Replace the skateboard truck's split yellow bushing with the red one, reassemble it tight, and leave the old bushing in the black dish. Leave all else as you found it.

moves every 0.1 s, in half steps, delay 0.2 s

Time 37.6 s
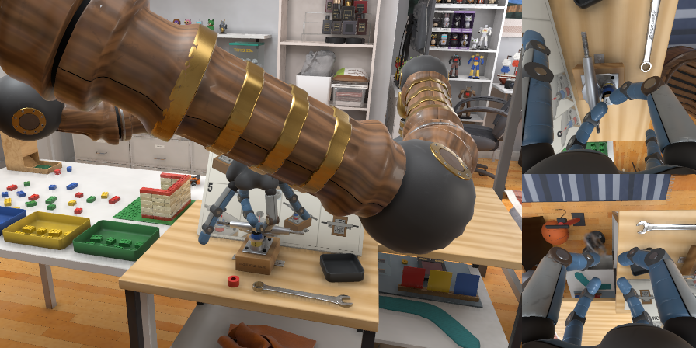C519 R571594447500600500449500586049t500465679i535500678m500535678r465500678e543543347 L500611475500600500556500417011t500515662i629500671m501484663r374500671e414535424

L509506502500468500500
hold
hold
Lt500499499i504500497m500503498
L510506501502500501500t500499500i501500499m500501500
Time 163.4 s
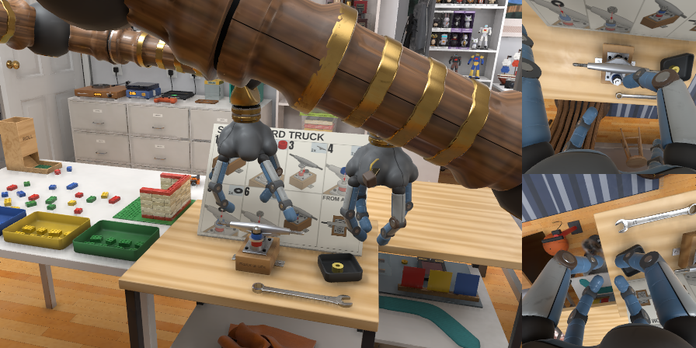C519 R557600451500600500471500596035t500473679i528500679m500528679r472500678e574536345 L493593476503600501578498562075t500547678i644500659m500453677r354500658e398507487

R421528501502560501500e473548550 L395492503492444494500t500519500m500481500
R425530499499560502500e488522558 L394494501491440492500t500519500m500481500
R425530499499560502500e487522562 L395496500490438494500t500519500m500481500
R425528499500560500500e485524564 L398496500490438494500t500518500m500482500
R422528499500560500500e484524568 L397496501488438492500t500515500m500482500
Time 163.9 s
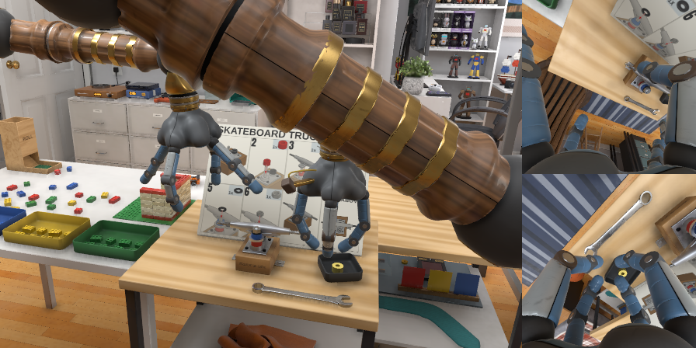C519 R534607451500600500526500596035t500473679i528500679m500528679r472500678e568547348 L464589477512599499538496593135t500578679i644500659m500423679r354500658e366508494

R422528499500558503500e485520574 L397494501487438494500t500517500m500482500
R425528499500552503500e485516574 L398494500487442494500t500517500m500482500
R433526498500544500500e475528573 L402496501487446494500t500510501
R440522499500534500500e467536569 L408496500487452497500t500506500
R450520500500526503500e477522570 L416498500487460497500t500505499
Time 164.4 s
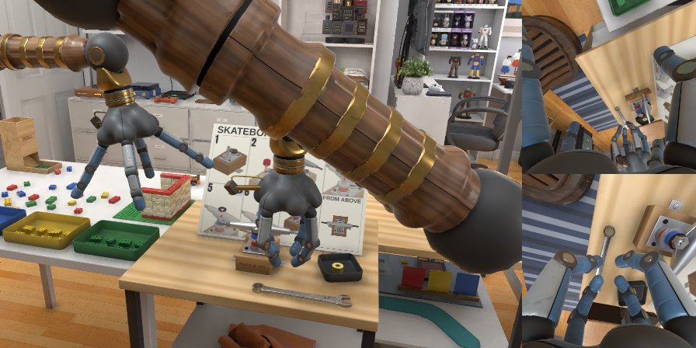C519 R513613451500600500572500569035t500473679i528500679m500528679r472500678e565553354 L436587478521598498481506598193t500606679i644500659m500393679r354500658e329515490

R464522499500520503500e490500570 L429498500490468497500t500502499
R474524499500514500500e490504565 L438498499491472498500
R487524500500506500500e485512555 L445498500493478499500
R497524497e484514547 L453498500494484500500
R504516498e486510544 L460498500496488502500
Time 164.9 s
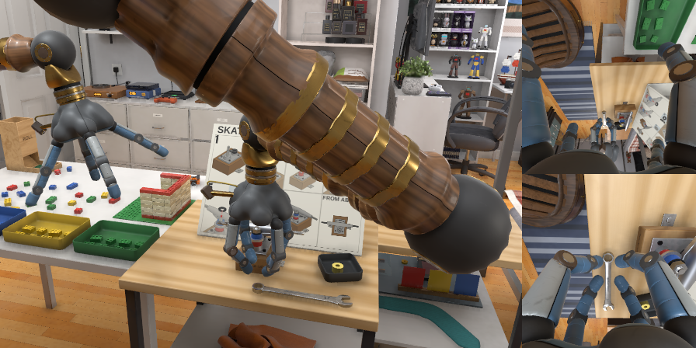C519 R501619451500600500585500553035t500473679i528500679m500528679r472500678e562557360 L414586478527596497449517584196t500610679i644500659m500390679r354500658e301520477

Re490506546 L469500500497492500500
L483502499
hold
hold
hold
